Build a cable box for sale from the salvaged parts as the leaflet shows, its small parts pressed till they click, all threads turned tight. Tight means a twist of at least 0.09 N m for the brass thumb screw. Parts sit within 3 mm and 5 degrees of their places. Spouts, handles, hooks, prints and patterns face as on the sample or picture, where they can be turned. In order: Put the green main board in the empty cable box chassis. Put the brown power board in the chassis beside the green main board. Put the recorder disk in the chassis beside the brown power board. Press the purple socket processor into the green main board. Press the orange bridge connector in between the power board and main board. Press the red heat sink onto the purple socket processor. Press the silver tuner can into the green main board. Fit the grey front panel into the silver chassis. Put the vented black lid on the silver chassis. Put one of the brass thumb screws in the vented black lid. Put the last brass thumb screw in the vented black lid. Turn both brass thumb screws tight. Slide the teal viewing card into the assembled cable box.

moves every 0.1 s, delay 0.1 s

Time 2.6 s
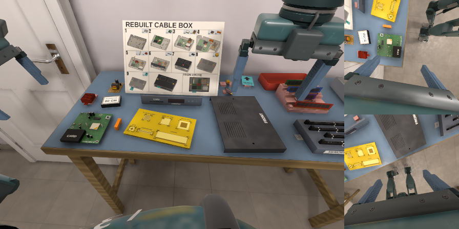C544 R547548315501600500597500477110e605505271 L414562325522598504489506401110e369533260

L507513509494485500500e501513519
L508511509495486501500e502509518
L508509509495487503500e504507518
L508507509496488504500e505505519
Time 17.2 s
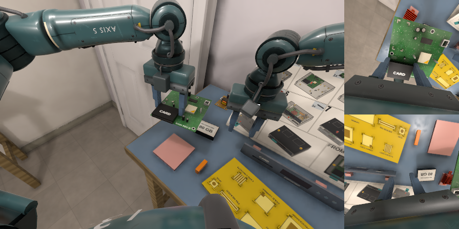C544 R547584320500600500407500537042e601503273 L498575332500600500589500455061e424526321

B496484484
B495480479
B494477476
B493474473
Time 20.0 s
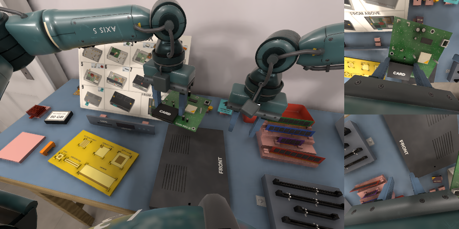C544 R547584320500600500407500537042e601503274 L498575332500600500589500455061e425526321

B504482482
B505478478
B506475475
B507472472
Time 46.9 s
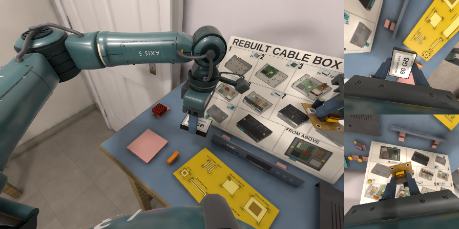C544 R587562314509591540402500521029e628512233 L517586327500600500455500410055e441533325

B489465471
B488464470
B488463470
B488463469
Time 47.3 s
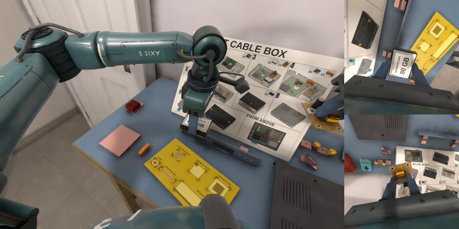C544 R587562314509591540402500521029e628512233 L517586327500600500455500410055e441533325

B488463469
B488464470
B489465471
B490466473
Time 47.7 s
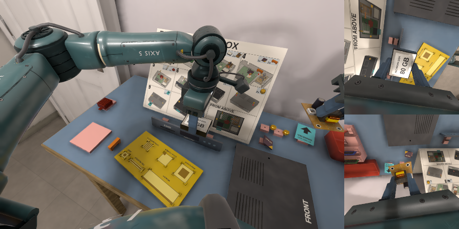C544 R587562314509591540402500521029e628512233 L517586327500600500455500410055e441533325

L499500500500500499500 B490468474
B490471476
B491474478
B493476481
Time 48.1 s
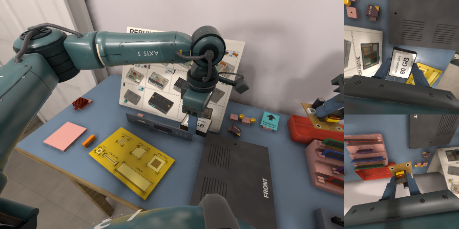C544 R587562314509591540402500521029e628512233 L517586327501600500455500410055e441533325

B494480483
B495483486
B496487489
B497491493
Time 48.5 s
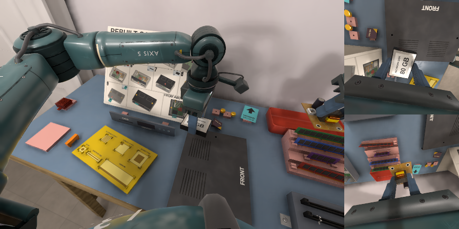C544 R587562314509591540402500521029e628512233 L517586327501600500455500410055e441533325

B499495496
hold
B501497497
B501493494
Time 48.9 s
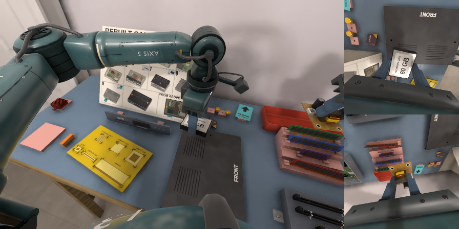C544 R587562314509591540402500521029e628512233 L517586327501600500456500410055e441533325

B501488491
B502484488
B502480484
B503477481
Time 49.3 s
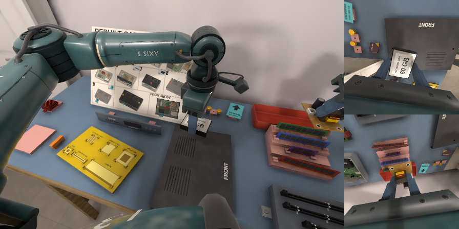C544 R587562314509591540402500521029e628512233 L517586327501600500455500410055e441533325

B503474479
B503472477
B503469475
B504466473
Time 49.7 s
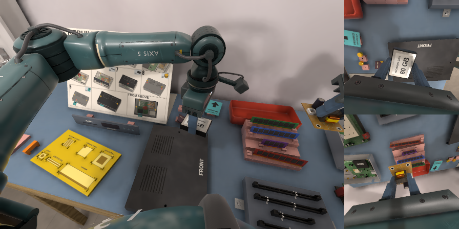C544 R587562314509591540402500521029e628512233 L517586327501600500455500410055e441533325

B504465472
B504464471
B504463470
B504462470
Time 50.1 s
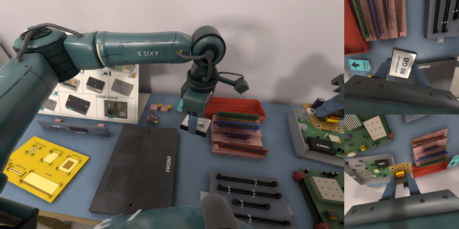C544 R587562314509591540402500521029e628512233 L517586327501600500455500410055e441533325

B504462470
B504463471
B504465471
B504466472
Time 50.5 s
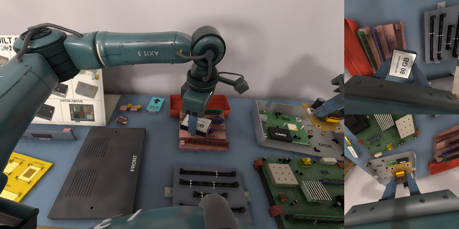C544 R587562314509591540402500521029e628512233 L517586327501600500455500410055e441533325

B504467474
B504470476
B503473478
B503475480
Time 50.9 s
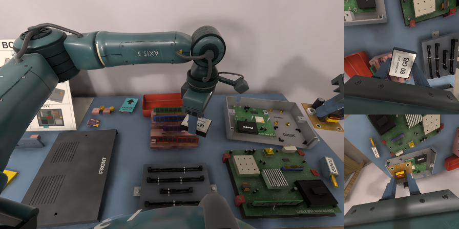C544 R587562314508591540402500521029e628512233 L517586327501600500455500410055e441533325

B502478483
B502482486
B502486489
B502490491
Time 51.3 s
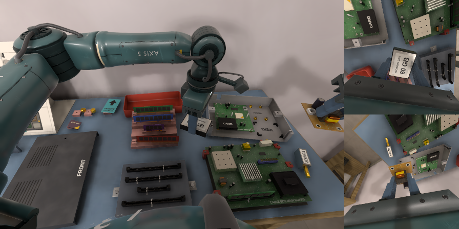C544 R587562314509591540402500521029e628512233 L517586327501600500455500410055e441533325

B501494495
hold
hold
hold
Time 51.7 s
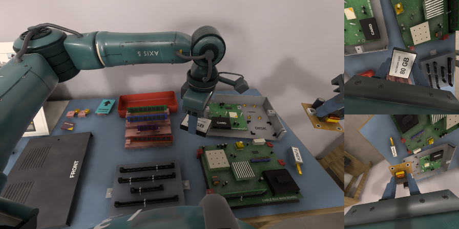C544 R587562314509591540402500521029e628512233 L517586327501600500455500410055e441533325

hold
hold
R498503512500499500500
R496508526500498500500
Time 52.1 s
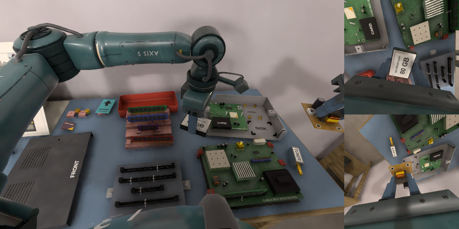C544 R587562316508591540402500521029e627512235 L517586327501600500455500410055e441533325

R494518541500497500500
R493526550500497500500
R492528555500496500500e481499547
R491526557501495501500e478503547
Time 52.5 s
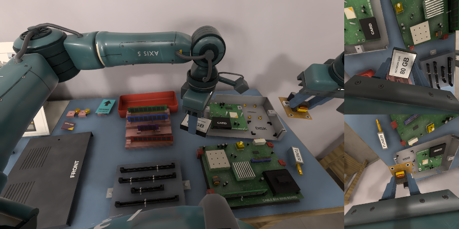C544 R584572336507592539401500516029e621510253 L517586327501600500455500410055e441533325

R492524558501496501500
R492523556501496500500
R493524547501496500500
R495524536501497500500
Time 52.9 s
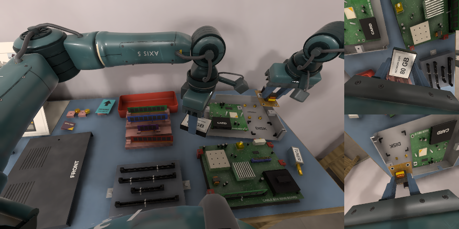C544 R581583360504592540400500509029e610516272 L517586327501600500455500410055e441533325

R498522520
R499517507501499500500
R501509501
hold
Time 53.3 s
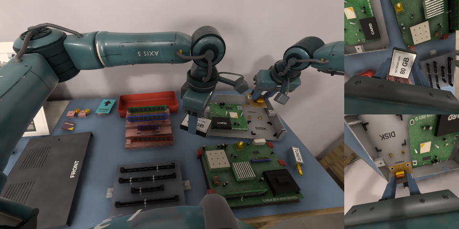C544 R580591365503591541400500507029e607521277 L517586327501600500455500410055e441533325

R500500499
hold
hold
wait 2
R503508498500501499500
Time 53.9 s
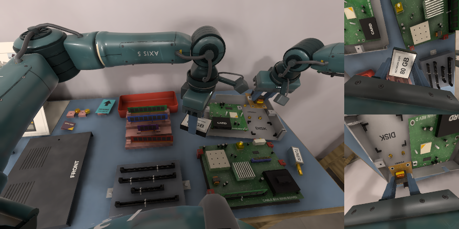C544 R580591365503591541400500508029e607521277 L517586327501600500455500410055e441533325

R505516496499502499500
R503518496
R501514499
R500508500
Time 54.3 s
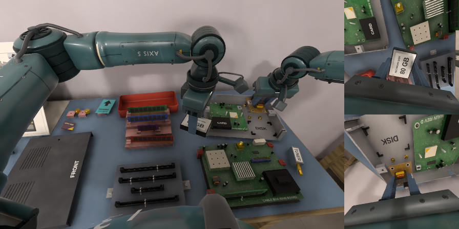C544 R581597364505592540400501509029e608523277 L517586327501600500455500410055e441533325

hold
hold
hold
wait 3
R499501500501500499500
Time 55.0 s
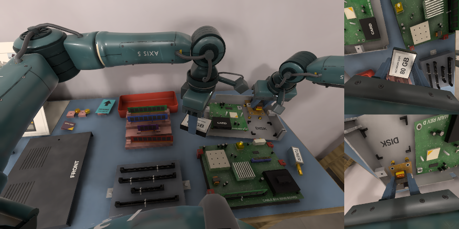C544 R581599364505592540400501509029e608524278 L517586327501600500455500410055e441533325

R499502500
R499505500
R500508499e498500502
R500509500
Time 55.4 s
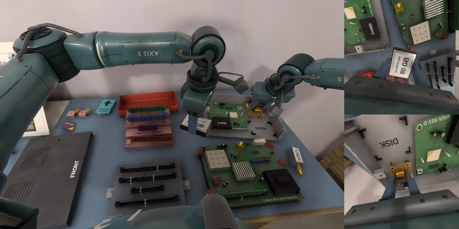C544 R581601364506591540400502509029e607524278 L517586327501600500455500410055e441533325

R500508501
hold
R500502500
hold
hold
